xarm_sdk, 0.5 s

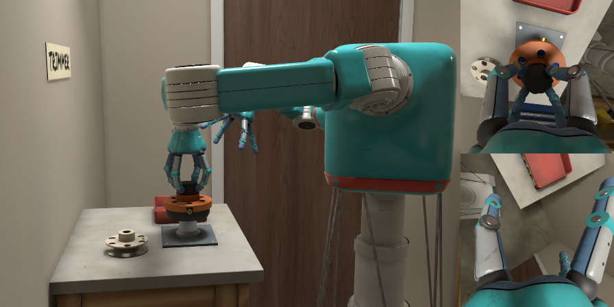R 432 -181 168, 29 32 -90, 72 -70 -1, 126, tips 0 -73 123, 96 0 108, 0 73 123, -97 0 108. L 429 167 121, -1 0 -100, -17 -99 0, 40, tips 0 27 122, 27 0 122, 0 -27 123, -27 0 122. Base. Camera 19 1260 388, 27 -95 -16, -96 -27 0
right.set_servo_cartesian([432.2, -181.4, 167.7, -179.1, -25.6, 45.4])
right.set_gripper_position(850)
right.move_thumb(0.0, -72.6, 123.4)
right.move_index(96.5, 0.0, 108.3)
right.move_middle(0.0, 72.6, 123.4)
right.move_ring(-96.5, 0.0, 108.3)
left.set_servo_cartesian([428.5, 167.3, 120.8, 179.9, 0.5, -9.5])
left.set_gripper_position(273)
left.move_thumb(0.0, 26.5, 122.1)
left.move_index(27.1, 0.0, 122.0)
left.move_middle(0.0, -27.3, 122.6)
left.move_ring(-26.9, 0.0, 122.3)
base.move(0.0, 0.0, 0.0)

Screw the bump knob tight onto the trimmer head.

right.set_servo_cartesian([432.1, -181.1, 167.8, -179.2, -25.6, 45.4])
right.move_thumb(0.0, -71.9, 123.1)
right.move_index(95.5, 0.0, 108.7)
right.move_middle(0.0, 72.5, 123.4)
right.move_ring(-96.6, 0.0, 108.6)
left.set_servo_cartesian([429.1, 168.3, 122.3, 179.8, 0.5, -69.3])
left.set_gripper_position(172)
left.move_thumb(0.0, 10.6, 114.9)
left.move_index(5.0, 0.0, 112.0)
left.move_middle(0.0, -2.6, 110.6)
left.move_ring(-4.0, 0.0, 111.2)
base.move(0.1, 0.0, 0.0)
